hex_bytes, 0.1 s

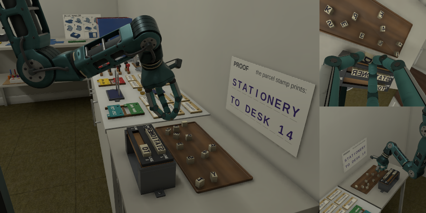R 28 294 639, 32 95 -6, 18 -13 -98, 14, tips 0 -28 152, 7 4 153, -8 5 152. Base. Camera 1173, 0 39 92, 100 0 0

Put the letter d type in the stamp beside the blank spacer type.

79F8827838167AFA75FFF800800800800800800800800800800800800
